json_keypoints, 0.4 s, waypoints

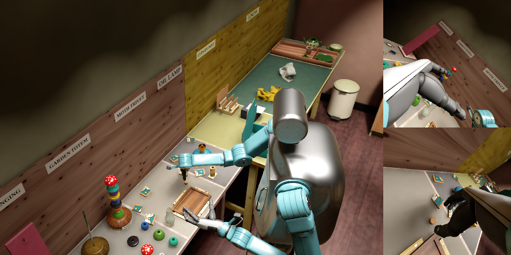R 515 -278 85, 0 0 -100, 7 -100 0, 55, tips 15 12 124, 24 82 125, 7 82 125. L 386 102 296, 51 -86 7, -86 -51 0, 96, tips 15 12 123, 21 -106 124, 4 -106 125. Base. Camera 237 1050 1458, 14 -78 -61, -99 -17 -1
{"right": {"points": [515.0, -277.8, 204.8, 512.4, -240.3, 84.8, 517.9, -315.6, 84.9], "thumb": [15.3, 11.7, 123.8], "index": [24.2, 81.9, 125.0], "middle": [6.7, 82.3, 125.1]}, "left": {"points": [324.6, 204.5, 287.7, 335.9, 72.0, 296.3, 435.7, 131.2, 295.8], "thumb": [15.1, 11.9, 123.1], "index": [21.2, -105.6, 124.3], "middle": [4.1, -106.2, 125.3]}, "base": [0.0, 0.0, 0.000]}

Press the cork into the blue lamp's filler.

{"right": {"points": [515.9, -278.2, 159.5, 514.4, -255.6, 39.5, 517.6, -301.0, 39.6], "thumb": [15.9, 27.1, 122.4], "index": [23.7, 70.2, 124.6], "middle": [6.2, 70.9, 124.2]}, "base": [-0.2, -0.1, 0.000]}
